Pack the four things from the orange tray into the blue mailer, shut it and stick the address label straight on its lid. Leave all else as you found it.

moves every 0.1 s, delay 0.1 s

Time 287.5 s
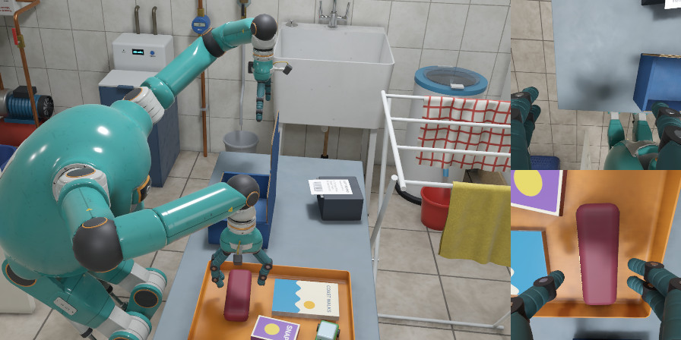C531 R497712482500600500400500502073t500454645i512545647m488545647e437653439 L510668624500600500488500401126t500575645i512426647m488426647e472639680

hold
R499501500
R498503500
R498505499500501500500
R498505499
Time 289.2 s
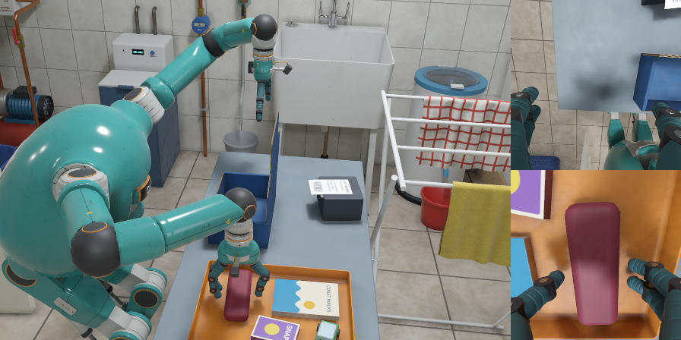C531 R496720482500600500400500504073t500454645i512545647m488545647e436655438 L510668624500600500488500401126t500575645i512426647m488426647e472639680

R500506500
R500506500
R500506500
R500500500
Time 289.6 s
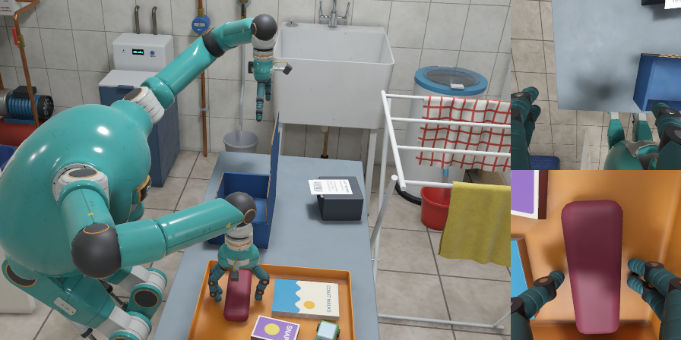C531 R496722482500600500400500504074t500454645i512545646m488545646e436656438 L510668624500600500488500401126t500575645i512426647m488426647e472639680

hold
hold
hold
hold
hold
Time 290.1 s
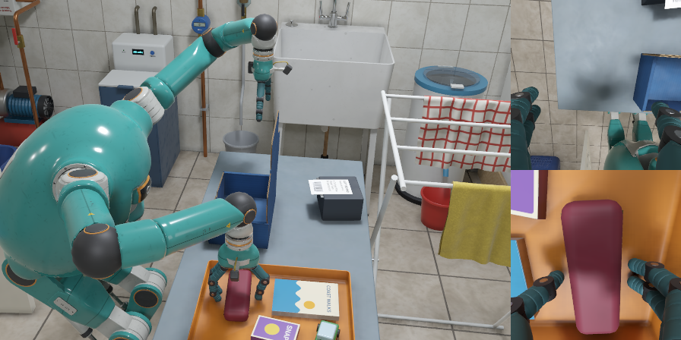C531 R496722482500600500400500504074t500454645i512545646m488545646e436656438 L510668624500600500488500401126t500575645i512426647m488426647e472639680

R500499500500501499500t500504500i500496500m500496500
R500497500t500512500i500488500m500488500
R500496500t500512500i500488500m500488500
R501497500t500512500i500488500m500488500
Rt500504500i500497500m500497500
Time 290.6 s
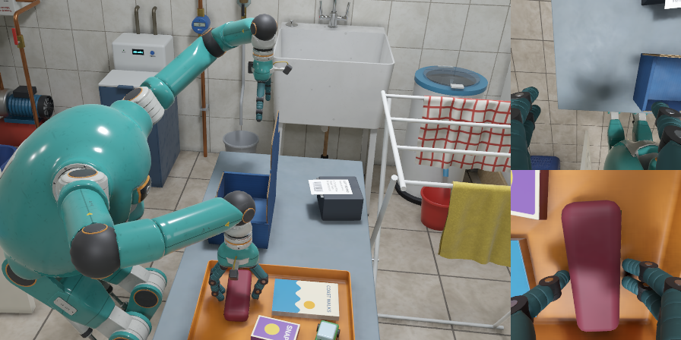C531 R496721482500600500400500505053t500464645i512535646m488535646e436656438 L510668624500600500488500401126t500575645i512426647m488426647e472639680

R500499500t500514497i500490498m500490498
Rt500527491i500480495m500480495
Rt500535486i500474492m500474492
Rt500533487i500474492
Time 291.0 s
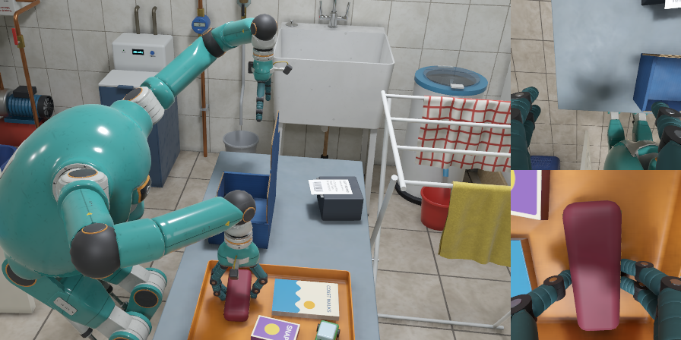C531 R496721482500600500400500505049t500467645i512533646m488533646e436656438 L510668624500600500488500401126t500575645i512426647m488426647e472639680

Rt500535486i500471491m500471491
Rt500534487
R500498500
R500486500
R500473501
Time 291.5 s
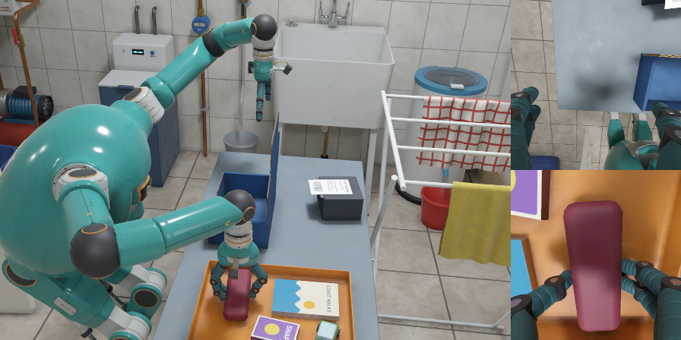C531 R496719482500600500400500505048t500468645i512533646m488533646e436655438 L510668624500600500488500401126t500575645i512426647m488426647e472639680

R499463509
R497460519500501499500
R494468533499501497500
R493478544499501497500e518487512
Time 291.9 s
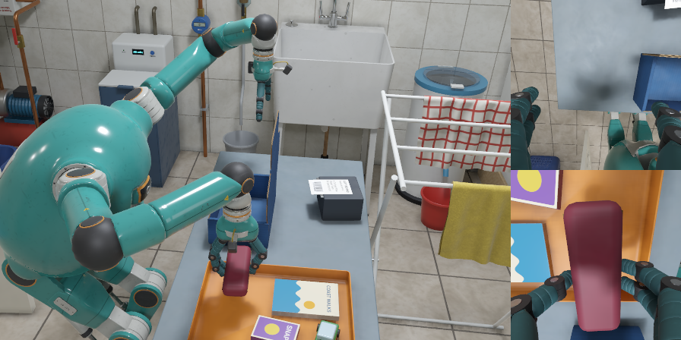C531 R495704489503600500400503506048t500468645i512533646m488533646e438651440 L510668624500600500488500401126t500575645i512426647m488426647e472639680

R494485550500501497500
R495488551500501496500
R497491552500501496500
R499493552500501496500
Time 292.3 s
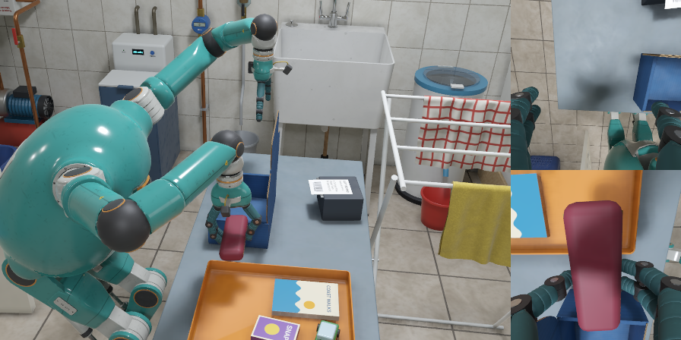C531 R493698511509600499401509507048t500468645i512533646m488533646e450647449 L510668624500600500488500401126t500575645i512426647m488426647e472639680

R501496552500502496500e532488531
R501498552500502496500e532488536
R503498553500501496500e531489539
R504499552500501496500e529490543
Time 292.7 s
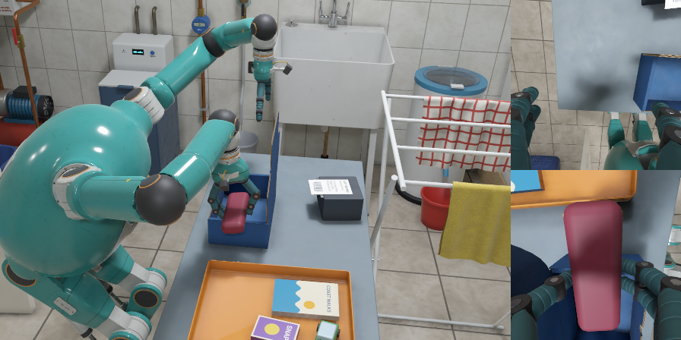C531 R494697534515599498402515510048t500468645i512533646m488533646e465642464 L510668624500600500488500401126t500575645i512426647m488426647e472639680

R503500550500501496500e525491544
R503500547500501496500e521493543
R502500538500501497500e515494536
R502500527
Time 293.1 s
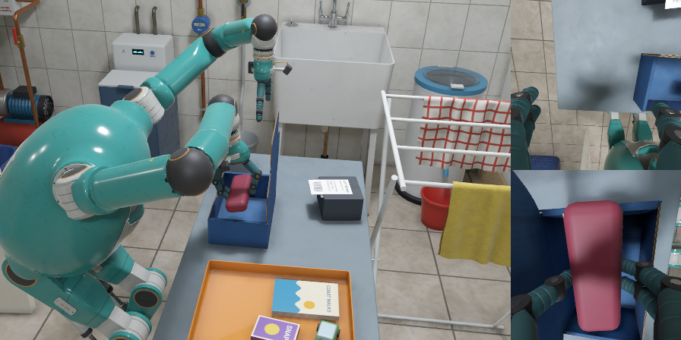C531 R496697554520598497403520511048t500468645i512533646m488533646e474638482 L510668624500600500488500401126t500575645i512426647m488426647e472639680

R501500514501500498500
hold
hold
hold
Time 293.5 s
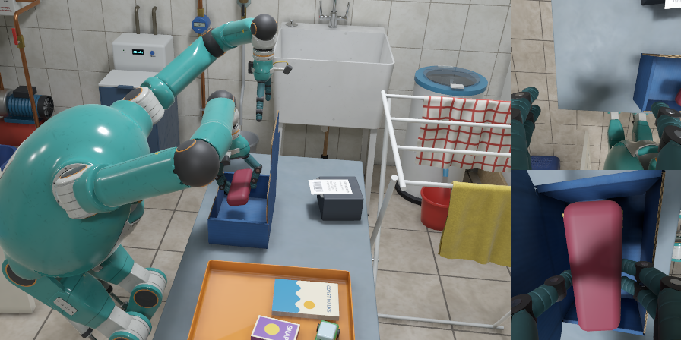C531 R496697557521598498403521511048t500468645i512533646m488533646e475638485 L510668624500600500488500401126t500575645i512426647m488426647e472639680

R504512499
R508526498
R509536498
R509538499
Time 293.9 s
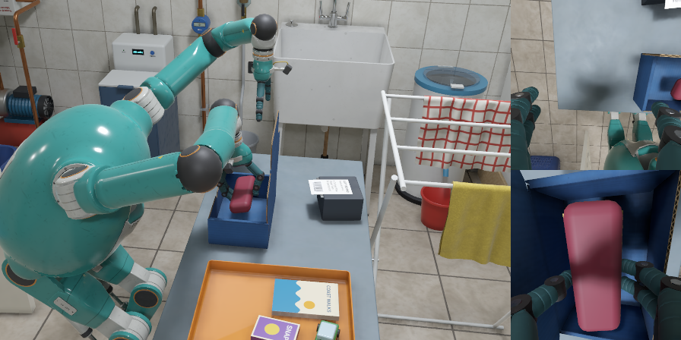C531 R499706557521598498403521511048t500468645i512533646m488533646e478643485 L510668624500600500488500401126t500575645i512426647m488426647e472639680

R507534499e507516503
R506527499e505512503
R504519500e503508500
R503513500
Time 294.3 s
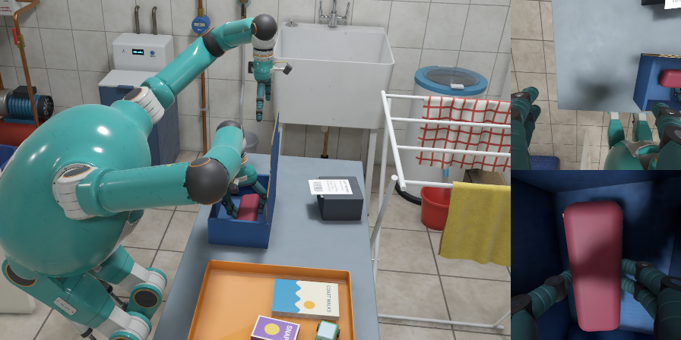C531 R502719557521598498403521511048t500468645i512533646m488533646e480649485 L510668624500600500488500401126t500575645i512426647m488426647e472639680

R501506500
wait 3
R500501500t500518495i500485497m500485497
R500502500t500499500i500499500m500499500
Rt500499500i500501500m500501500
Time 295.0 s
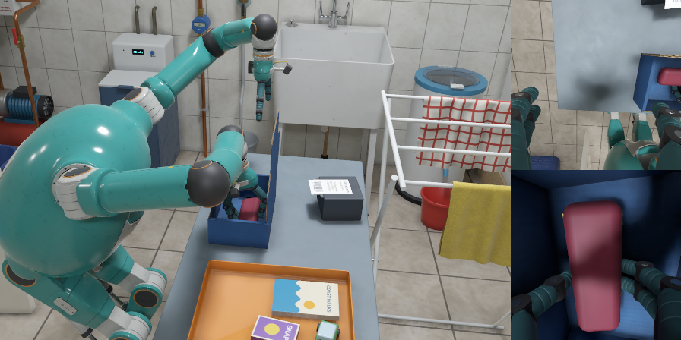C531 R502720557521598498403521511049t500467645i512533646m488533646e480650486 L510668624500600500488500401126t500575645i512426647m488426647e472639680

Rt500498500i500503500m500503500
Rt500498500i500504500m500504500
R500497500t500498500i500504500m500504500
R497486500t500498500i500504500m500504500
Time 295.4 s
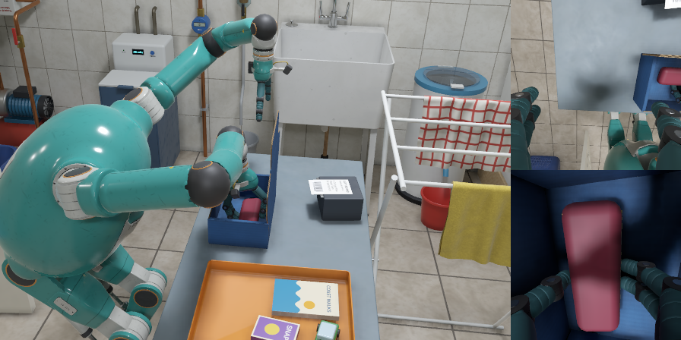C531 R502720557521598498403521511056t500463645i512536646m488536646e480650486 L510668624500600500488500401126t500575645i512426647m488426647e472639680

R494472500i500502500m500502500
R491460500t500499500m500500501
R490454497500502500500t500499500m500499500
R491462484501508501500m500499500e485480486
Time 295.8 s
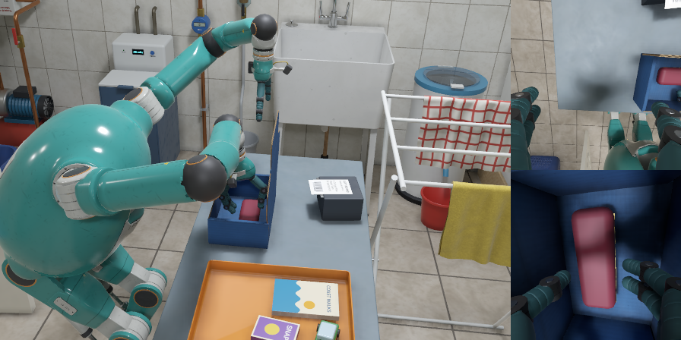C531 R499707557521598498403522511060t500462645i512538646m488539647e477643484 L510668624500600500488500401126t500575645i512426647m488426647e472639680

R493474469501514502500e481485474
R495485460502517502500m500501500e479493467
R496491458502517501500e479498467
R498495458501518501500
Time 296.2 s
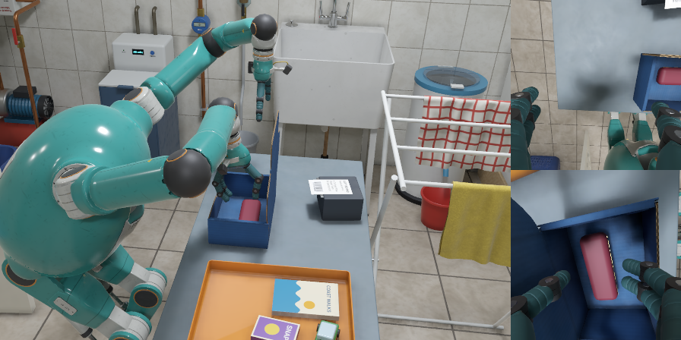C531 R496697543519598496407519532060t500461645i512539646m488538646e468639471 L510668624500600500488500401126t500575645i512426647m488426647e472639680

R500496459502518502500
R503497459502518502500
R507498460502518502500
R511501462501518502500e482505479
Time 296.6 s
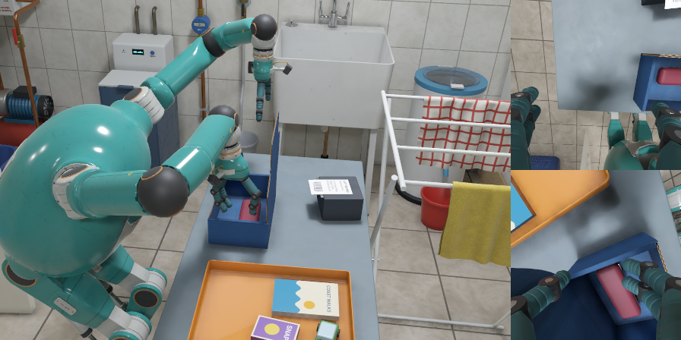C531 R496695525516599495419516556060t500461645i512539646m488539646e459641458 L510668624500600500488500401126t500575645i512426647m488426647e472639680

R514503463501518501500e484505483
R517503464502518501500e486506485
R519505464502518501500e489507488
R522507465502518501500
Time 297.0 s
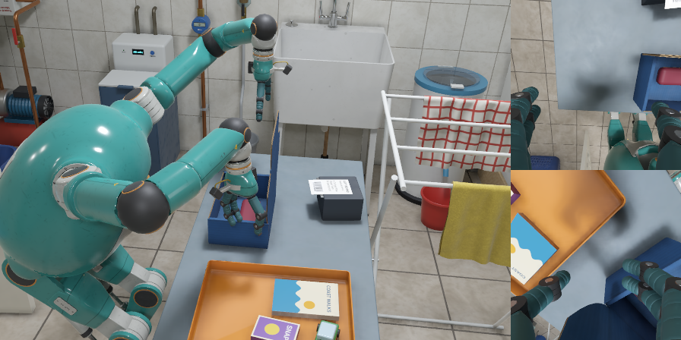C531 R502696509512599494436512576060t500461645i512539646m488539646e452644452 L510668624500600500488500401126t500575645i512426647m488426647e472639680

R524508466501518501500
R525508466501518501500
R526508467502518501500
R526508466502518501500
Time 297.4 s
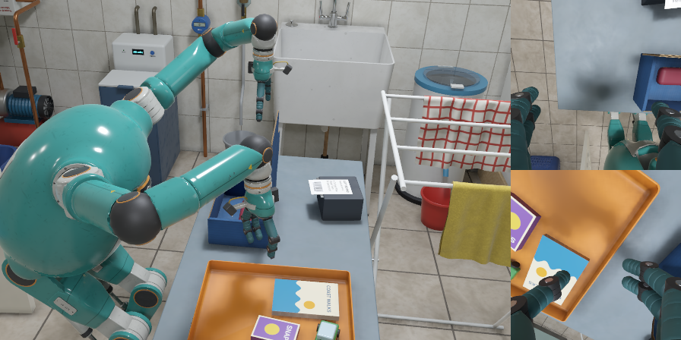C531 R512700494508599494459509591060t500461645i512539646m488539646e452647449 L510668624500600500488500401126t500575645i512426647m488426647e472639680

R526508466502518501500
R526508467502518501500e505502503
R525508467502517501500e507503504
R525508467501517500500
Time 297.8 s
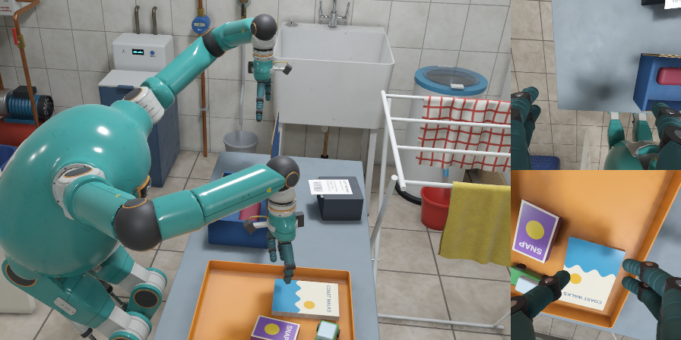C531 R523703479504600496485505599060t500461645i512539646m488539646e454650450 L510668624500600500488500401126t500575645i512426647m488426647e472639680

R526509466501518501500
R526509466502518501500
R525508467502518501500
R525508468501517500500
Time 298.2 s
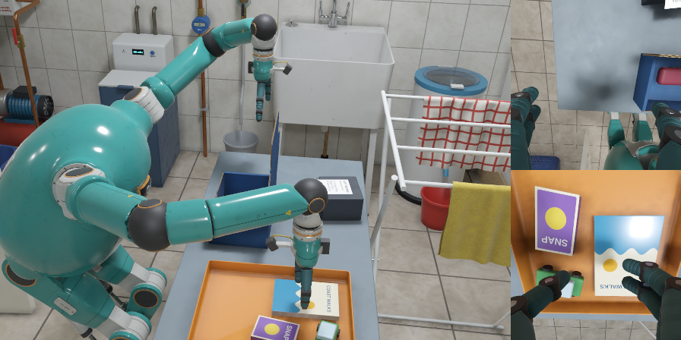C531 R534707464501600498512502599060t500461645i512539646m488539646e461654455 L510668624500600500488500401126t500575645i512426647m488426647e472639680

R524508470501516500500
R519506475501513500500
R513504482500509500500
R507502491500505500500
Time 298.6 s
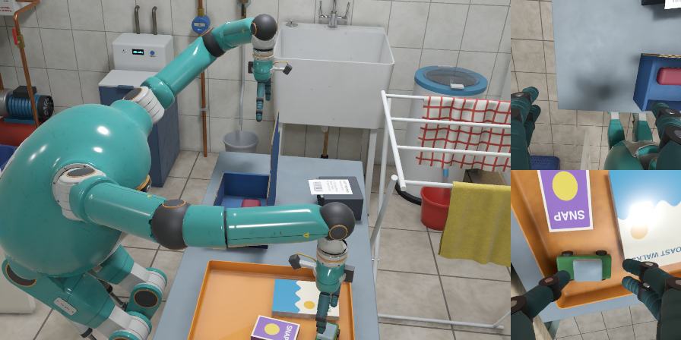C531 R542710452500600500533500594060t500461645i512539646m488539646e470658462 L510668624500600500488500401126t500575645i512426647m488426647e472639680

hold
hold
hold
hold
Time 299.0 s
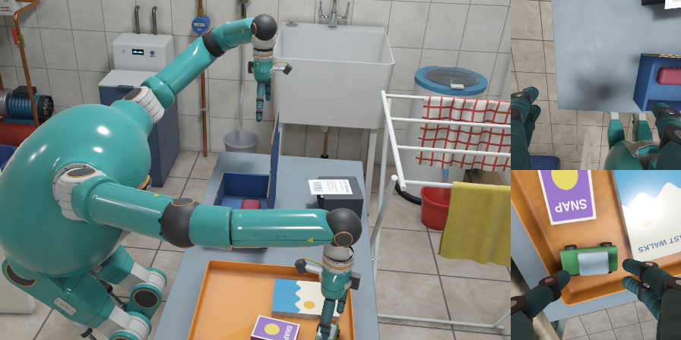C531 R544711451500600500535500594060t500461645i512539646m488539646e471658464 L510668624500600500488500401126t500575645i512426647m488426647e472639680

R499502500
R498504499
R498505499500499500500
R498505500
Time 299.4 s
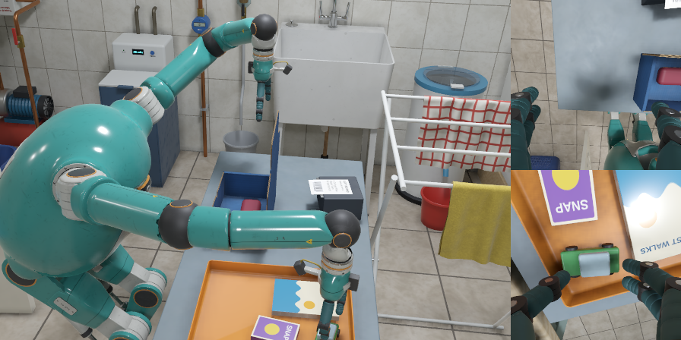C531 R543712450500600500535500594060t500461645i512539646m488539646e470659462 L510668624500600500488500401126t500575645i512426647m488426647e472639680

R498506500500499500500
R498506500500499500500
R499505500
R500505500
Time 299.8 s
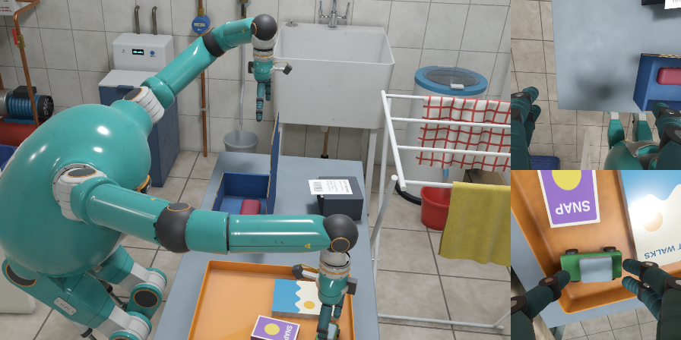C531 R542714451500600500534500594060t500461645i512539646m488539646e469660461 L510668624500600500488500401126t500575645i512426647m488426647e472639680

R500506500
R500506500
R500506500
R500506500e499499500
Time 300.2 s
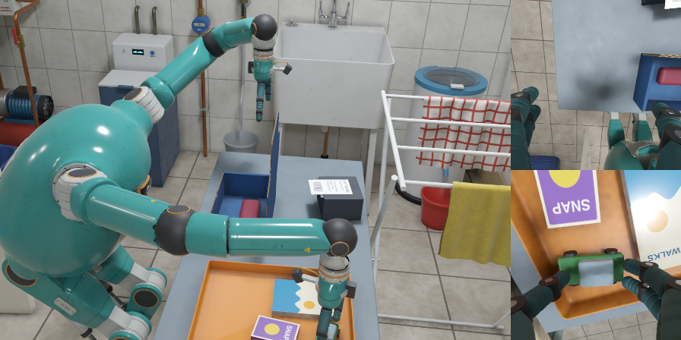C531 R542717450500600500534500594060t500461645i512539646m488539646e469661460 L510668624500600500488500401126t500575645i512426647m488426647e472639680

R500505500
R500500500
Rt500499501
hold
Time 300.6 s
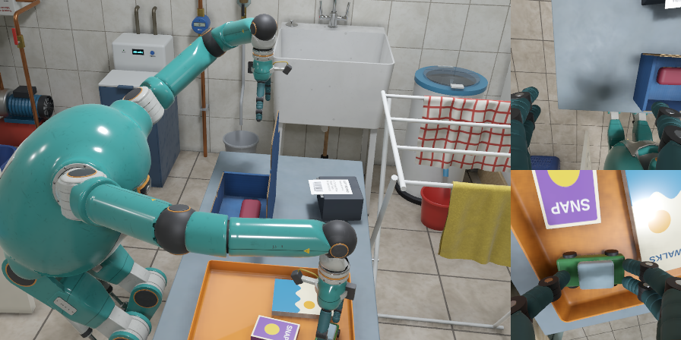C531 R542717450500600500534500594061t500461645i512539646m488539646e469660460 L510668624500600500488500401126t500575645i512426647m488426647e472639680

hold
hold
hold
Rt500504500i500496500m500496500
Rt500512500i500488500m500488500
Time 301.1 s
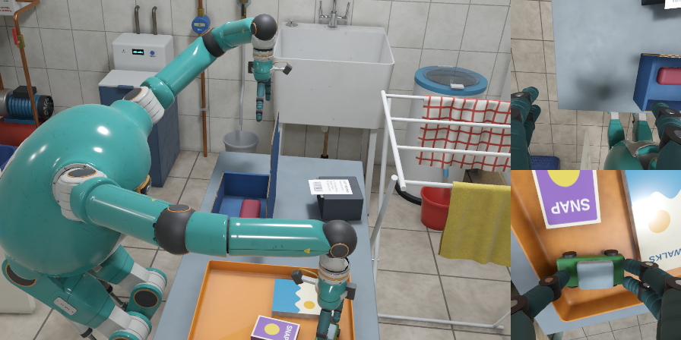C531 R542717450500600500534500594060t500461646i512538646m488538646e469660460 L510668624500600500488500401126t500575645i512426647m488426647e472639680

Rt500512500m500488500
Rt500512500i500488500m500488500
Rt500505498i500497499m500497499
Rt500516495i500489497m500488497
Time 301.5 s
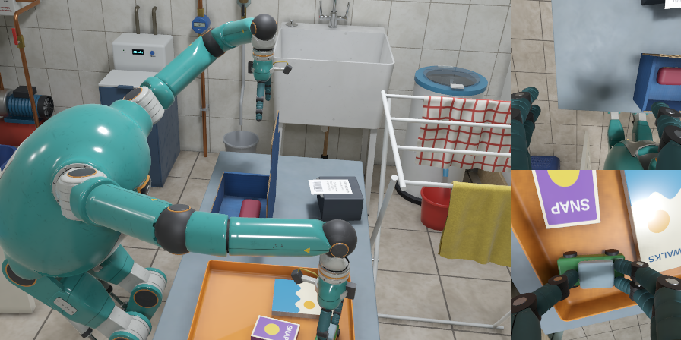C531 R542717451500600500534500594039t500472646i512528647m488528647e469660460 L510668624500600500488500401126t500575645i512426647m488426647e472639680

Rt500527488i500480493m500479493
Rt500530487i500476492m500476492
R500498500t500532485i500473490m500472490
R500487500
R499473501i500473491
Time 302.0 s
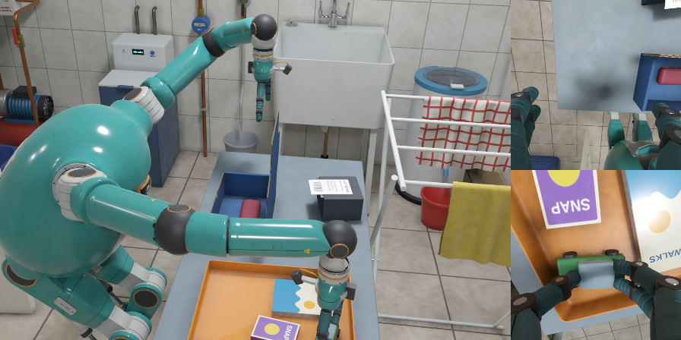C531 R542717450500600500534500594035t500474644i512527646m488527646e469659461 L510668624500600500488500401126t500575645i512426647m488426647e472639680

R493464508500499500500
R485463516
R476474527500498500500
R468487535500497500500
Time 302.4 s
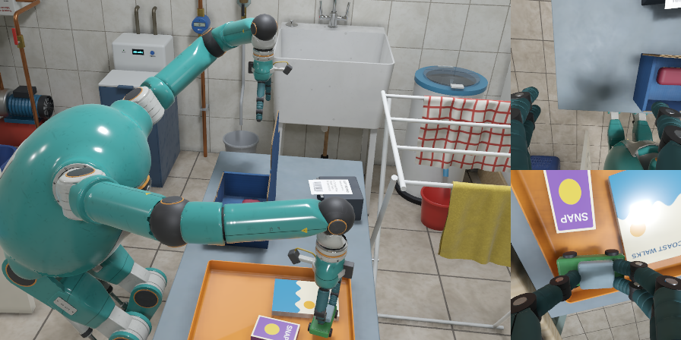C531 R538702455500600500533500595035t500474644i512527646m488527646e463652457 L510668624500600500488500401126t500575645i512426647m488426647e472639680

R465494538500497501500
R465495539500498501500
R465495540500498501500
R465494540501497501500
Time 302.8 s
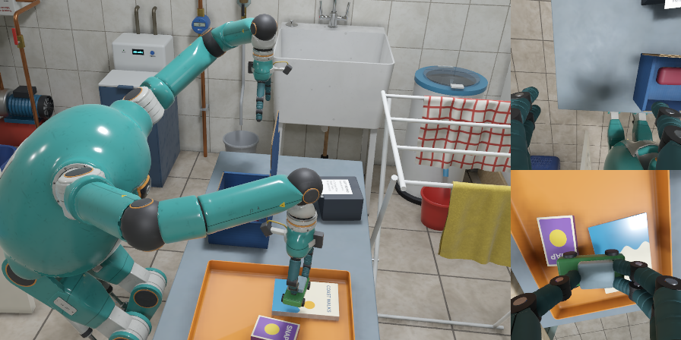C531 R523699472500600499529501596035t500474644i512527646m488527646e453650449 L510668624500600500488500401126t500575645i512426647m488426647e472639680

R465493540501497501500e488492495
R465493540501497501500e491492497
R465493541501497501500e494492499
R467493541500498501500
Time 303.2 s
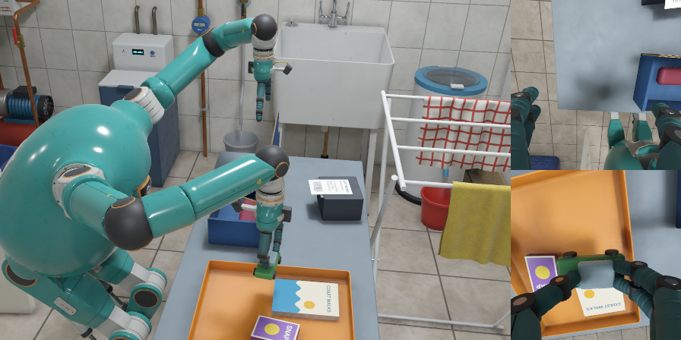C531 R509696490500600499524501597035t500474644i512527646m488527646e448647448 L510668624500600500488500401126t500575645i512426647m488426647e472639680

R469493542500498501500
R472493544501497501500
R477495547501497501500
R481497550500497500500e520488522
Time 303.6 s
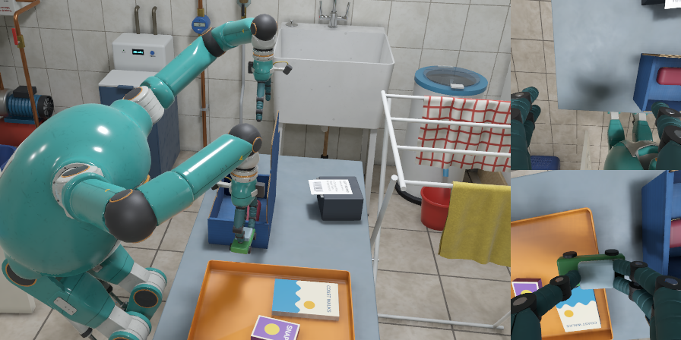C531 R496693508500600499521501598035t500474644i512527646m488527646e452643452 L510668624500600500488500401126t500575645i512426647m488426647e472639680

R486498551500497500500e523487527
R489499552500497501500e525488531
R491501552501497501500e526490535
R493502552501498500500
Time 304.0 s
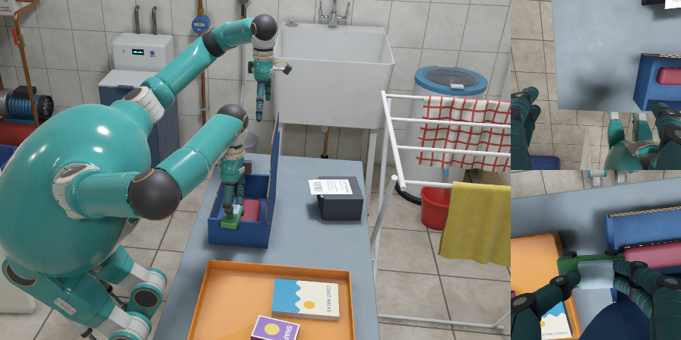C531 R490693531500600499516501599035t500474644i512527646m488527646e463638465 L510668624500600500488500401126t500575645i512426647m488426647e472639680

R494501551501498500500
R495501548500497500500
R496501538e514494533
R497501527e508495523
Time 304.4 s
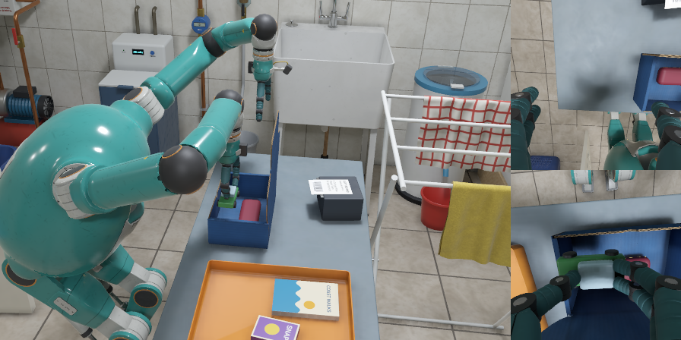C531 R488693552500600499512501599035t500474644i512527646m488527646e472635482 L510668624500600500488500401126t500575645i512426647m488426647e472639680

R498500514501499500500
hold
hold
hold
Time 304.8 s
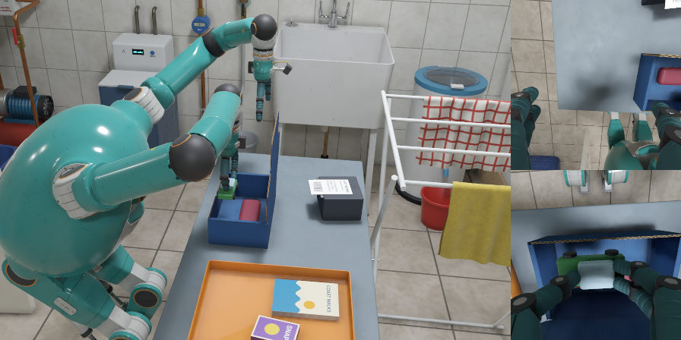C531 R488693557500600500512501599035t500474644i512527646m488527646e473635485 L510668624500600500488500401126t500575645i512426647m488426647e472639680

R500514500
R501528500
R501537500500499500500
R501539500e508516500
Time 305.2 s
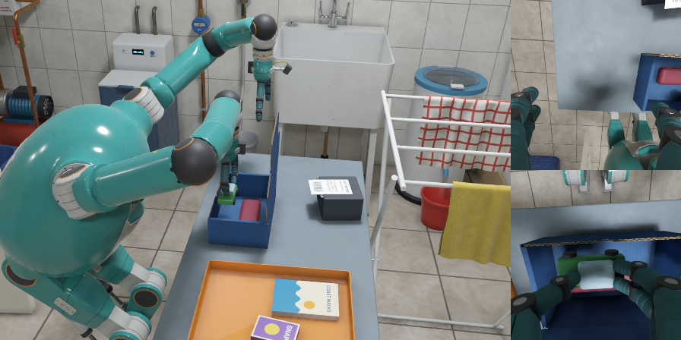C531 R488701557500600500511500599035t500474644i512527646m488527646e476640485 L510668624500600500488500401126t500575645i512426647m488426647e472639680

R500536500e506512501
R501528500e506513501
R507517499t500531486i500473490e504509500
R511508499e502505499
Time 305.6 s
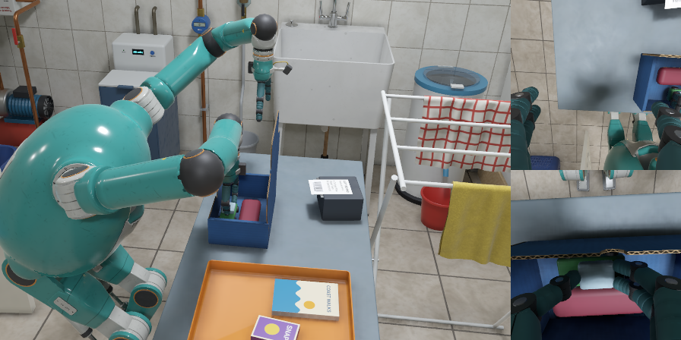C531 R488715557500600500511500599035t500474644i512527646m488527646e478645485 L510668624500600500488500401126t500575645i512426647m488426647e472639680

R508504499
R503504500
hold
R500501500
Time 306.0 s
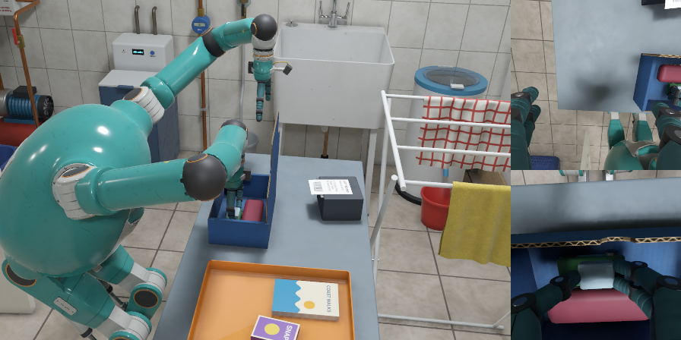C531 R491717557500600500511500599035t500474644i512527646m488527646e479646485 L510668624500600500488500401126t500575645i512426647m488426647e472639680

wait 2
R500501500t500516495i500486496m500486496
R500502500t500499500i500499500m500499500
Rt500499500i500501500m500501500
Rt500498500i500503500m500503500
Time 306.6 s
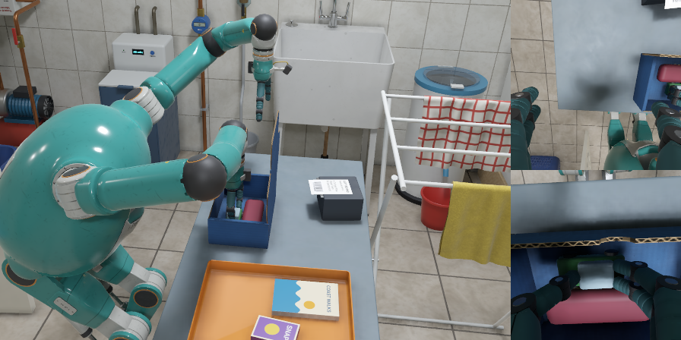C531 R491717557500600500511500599038t500472645i512527646m488527646e479646485 L510668624500600500488500401126t500575645i512426647m488426647e472639680

R500501499t500498500i500504500m500504500
R500498499t500492500i500509500m500509500
R500486500t500483500i500519500m500519500
R500471500t500477500i500524500m500525500
